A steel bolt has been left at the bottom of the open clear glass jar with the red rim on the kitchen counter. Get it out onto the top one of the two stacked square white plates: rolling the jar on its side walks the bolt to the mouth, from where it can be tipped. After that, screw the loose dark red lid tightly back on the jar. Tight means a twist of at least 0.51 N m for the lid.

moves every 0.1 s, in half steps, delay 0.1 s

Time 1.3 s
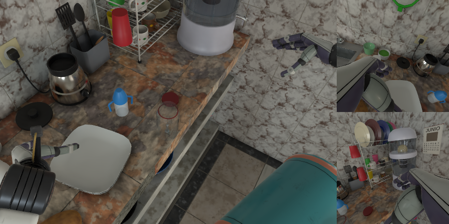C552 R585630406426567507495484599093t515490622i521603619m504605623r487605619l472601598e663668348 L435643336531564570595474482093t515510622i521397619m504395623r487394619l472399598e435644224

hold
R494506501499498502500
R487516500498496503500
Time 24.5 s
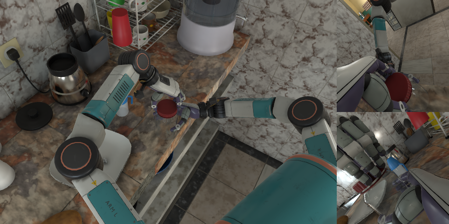C552 R503704399431516430429500570074t516506623i521597621m504592623r488594621l472591603e607656372 L504683401497600500400497495062t515491623i521414623m504414623r488423620l473420607e454647329

R500506497498490499500 L502504497500552500500r500499500
R500506497498490499500 L504504495500550500500t496455484r500497500e543496526
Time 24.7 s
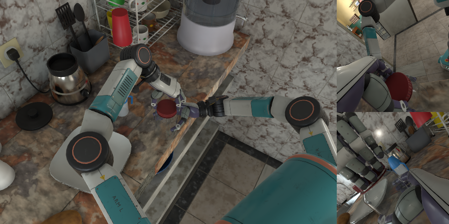C552 R503704399433516428427500568074t515506623i521597621m504592623r488594621l472591603e605656372 L504683401497600501401497515062t519492623i520414623m504415623r488424620l473420607e459648333

R500506497497490498500 L504504495498546499500
R500506497497490498500t497547485i500481503r500494500l499495502 L501504496498536499500t491455484m503516497r500502500
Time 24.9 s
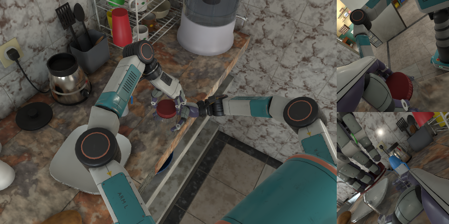C552 R503704399434516427426499567074t516506623i522597621m504592623r488594621l472591603e604657372 L505683401497600502405497531062t523492623i519414623m503416623r488423620l473420607e463648336

L501504496498526499500t489455484r500507499e525498514
R501506498498492499500 L502504494498518499500
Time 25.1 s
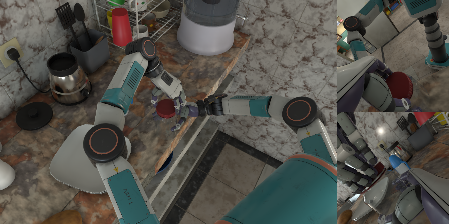C552 R503704399435516425424500566074t516505623i522598621m504592623r488594620l472591604e603657372 L505683401498600502410497544061t525491623i519413623m502417623r488423620l473420607e467647338

Ri500480503r500493501l500490503 Lt487455484r500498500
hold
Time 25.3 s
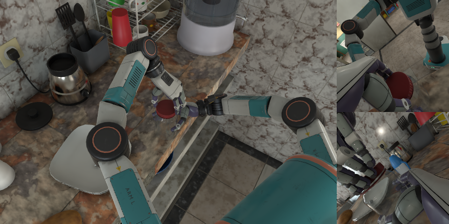C552 R503704399435516425424500565075t516505623i522598621m504591623r488594620l472590604e603657372 L505683401498600502411497546061t525491623i519414623m502417623r488426619l473420607e468647338

Lt486455484i502534496
Rt497536492i500487502m500487499r500496500l500494502 L501504496498506499500t493466493i501524499m502511499r500499500
